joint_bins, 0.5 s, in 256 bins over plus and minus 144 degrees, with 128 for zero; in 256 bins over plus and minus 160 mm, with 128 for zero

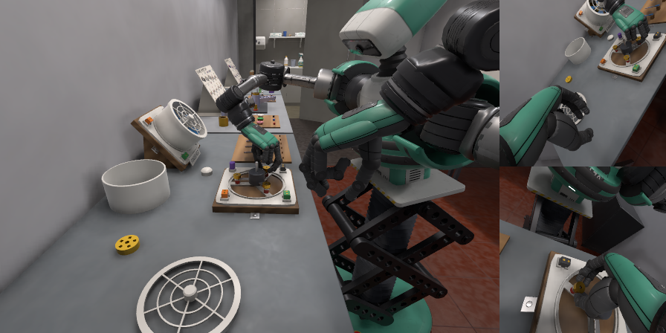R joints 112 30 -100 95 135 -82 -90, 406 -16 907, 0 1 -100, -86 51 0, 17, tips 13 31 123, 23 64 125, 6 63 124, -9 40 62, -21 40 56. L joints 109 108 -67 125 116 -80 -13, 366 357 1048, 0 -1 -100, -82 58 0, 24, tips 15 -27 124, 24 -67 125, 6 -66 125, -10 -41 66, -21 -39 60. Torso joints 179. Camera 523 656 1237, -9 -90 -43, -99 11 -1

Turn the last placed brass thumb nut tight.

127 116 129 121 121 108 98 0 132 149 120 126 118 125 127 119 124 128 128 127 128 127 128 128 128 128 128 128 128 128 65 128 128 128 128 128 128 128 128 128 128 128 128 128 128 128 129
